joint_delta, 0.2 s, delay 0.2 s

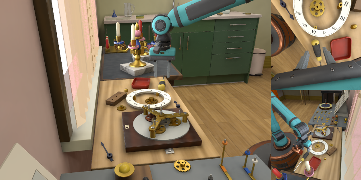R joints 7 5 107 0 68 78, 685 -74 76, 0 0 -100, 100 9 0, 46. Camera 548 897 417, 24 -89 -39, -97 -25 -3

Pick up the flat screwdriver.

R502512522500467503500
